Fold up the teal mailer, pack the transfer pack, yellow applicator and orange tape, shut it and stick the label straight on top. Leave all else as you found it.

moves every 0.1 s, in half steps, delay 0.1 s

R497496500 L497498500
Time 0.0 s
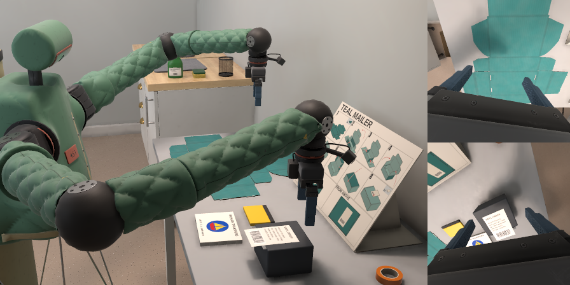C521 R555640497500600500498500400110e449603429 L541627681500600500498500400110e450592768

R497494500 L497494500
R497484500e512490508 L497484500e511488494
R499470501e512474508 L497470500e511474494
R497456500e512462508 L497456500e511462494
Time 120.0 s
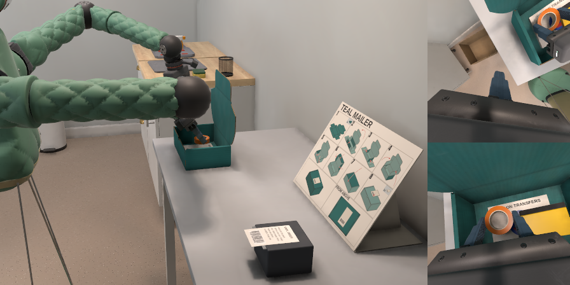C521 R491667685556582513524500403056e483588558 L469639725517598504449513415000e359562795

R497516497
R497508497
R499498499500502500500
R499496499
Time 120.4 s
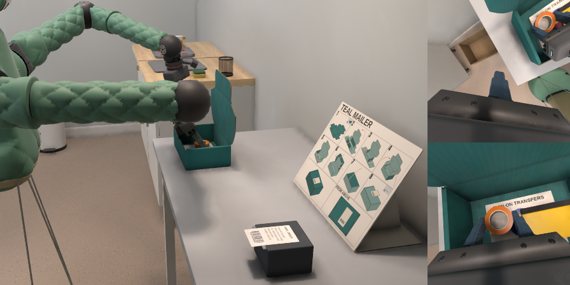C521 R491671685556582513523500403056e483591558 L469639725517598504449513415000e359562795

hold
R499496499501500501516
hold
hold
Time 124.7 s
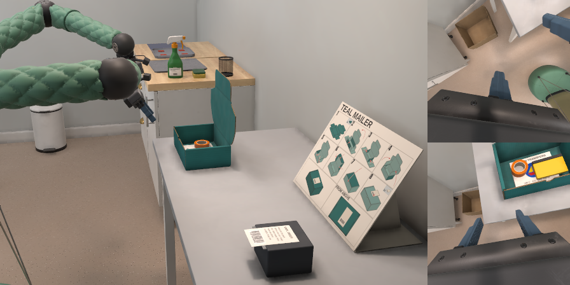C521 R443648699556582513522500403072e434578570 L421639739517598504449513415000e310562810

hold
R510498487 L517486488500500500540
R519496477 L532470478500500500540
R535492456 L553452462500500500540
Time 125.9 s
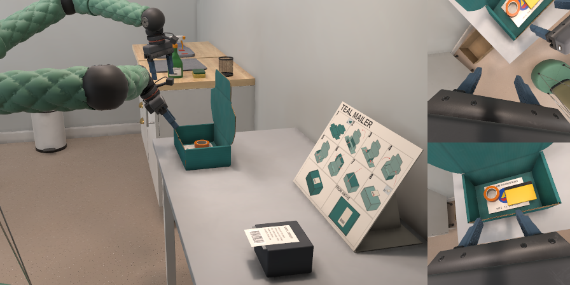C521 R468647672556582513523500403072e432577541 L454612718512599502427511433072e344546789

R568492424 L587426439504544507500
R564494426 L589434438504540507500
R564494429500500500500 L590446436503536506500
R566498433 L593466434502530504500e597508391
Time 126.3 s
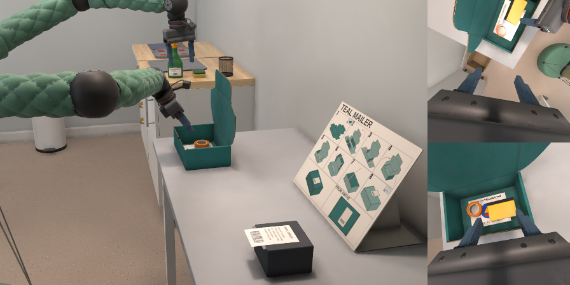C521 R483646656555583513523500403072e428577527 L474597705507600501409506459072e362541771

R566504439 L596488433503524503500e597516382
R561520453500500500500 L594506432501514501500e594526380
R551530472 L587516437500506500500
R532526489500500500500 L568518451
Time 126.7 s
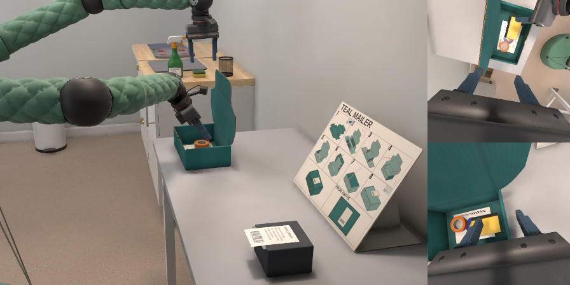C521 R497648643554583513523501403072e426579519 L494593690503600501403503476072e380542750

R514514500 L544512470
R502504504 L519504488
hold
L496496502
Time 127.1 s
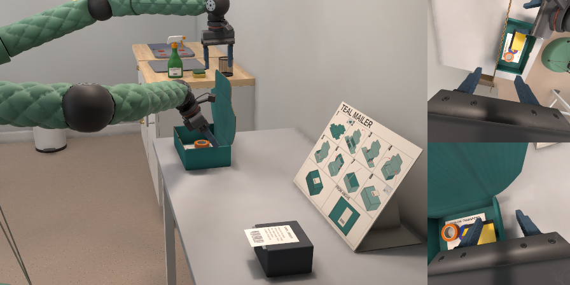C521 R502653642554583513523501403072e426582519 L506597682503600501403503477072e388546737

hold
hold
hold
R499498504 L497498503
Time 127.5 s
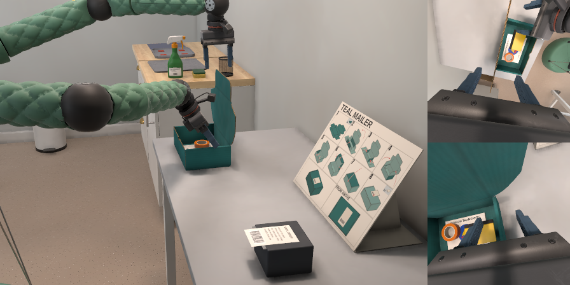C521 R502652642554583513523501403072e426582519 L506597682504600501403504477072e388546737

R496496507 L496498507
R496496507
R496496504
hold
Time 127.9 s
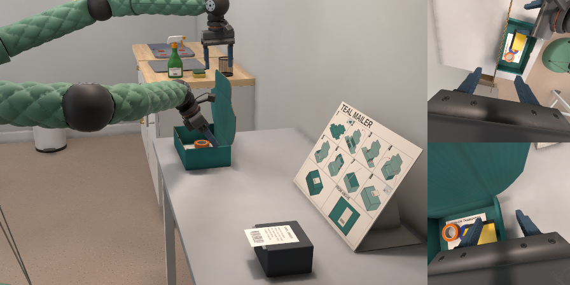C521 R502652643554583513523501403072e426582520 L506597683504600501403504477072e388546738

hold
R497514500500500500468 L496516502501500499468
R497534503 L497536503e515530490
R497552503 L499556504500500497500e518538492
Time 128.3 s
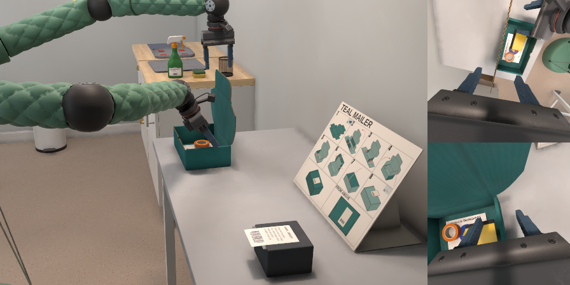C521 R502654643554583513523501403072e427583520 L506598683504600501403504477072e388546738

R497558503 L502564504e517542494
R497554503 L499558504
R497540503 L497542503
R494520500 L496522502
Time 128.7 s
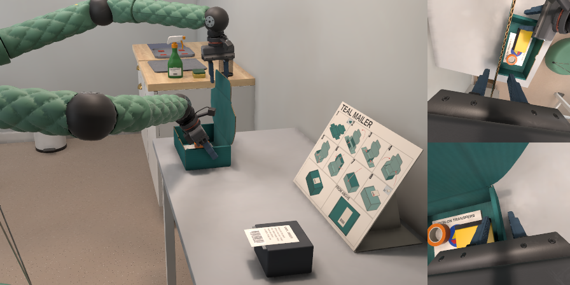C521 R502666643554583513523501403040e427589521 L506611683505600502403505477040e389551740

R494504500 L496504502500500497500
L496494502
R499496501499500499500
hold
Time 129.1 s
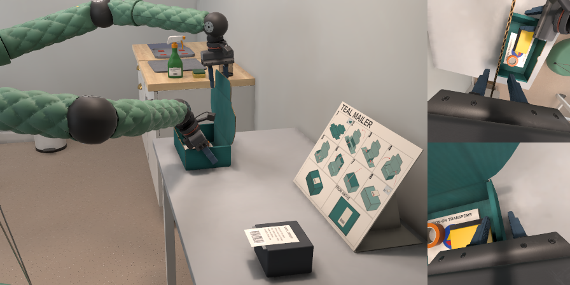C521 R502669643554583513523501403040e427590521 L506614683506600502403506477040e389553741

R499498501
R497498500500500500460 L499498501500500500460
R497496500 L496496502
hold
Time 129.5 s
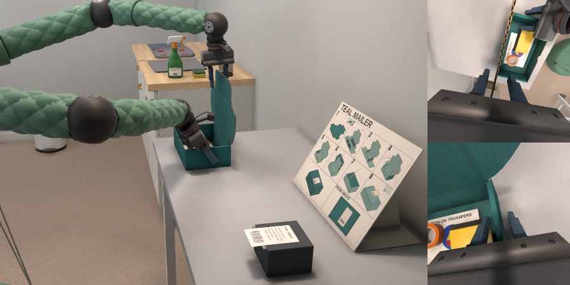C521 R502669643554583513523500403040e427590522 L506615683506600502403506477034e389553741

hold
hold
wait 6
L499496501501500496500
L499496501503500491500
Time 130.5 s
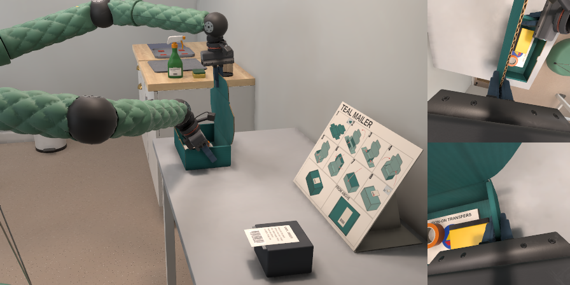C521 R502669643554583513523500403009e427590521 L506614683506600502403506477002e389553741

L497496503505500480500
L497498503509500467500e486492520
L497498503511500453500
L500500503515500443500e471480533
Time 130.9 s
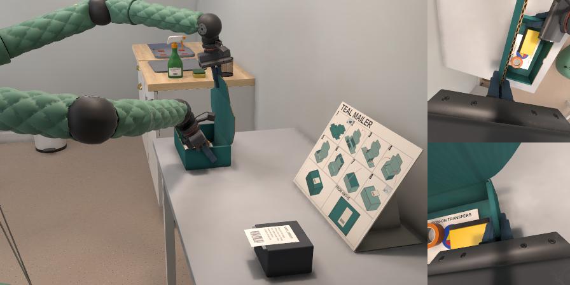C521 R502669643554583513523500403009e427590522 L506615683520598505405520477002e385550746

L502502504517500439500
L500504503517500439500
L502504504517500439500
L503506503517500439500
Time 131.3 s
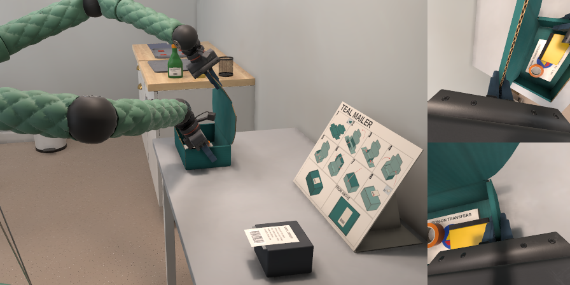C521 R502669643554583512522500403009e428590522 L506615684558580513422560481003e377544755

L504508504517498439500e511534505
L504508504517498441500e520550502
L504508504515498440500e525564499
L506510505517498439500
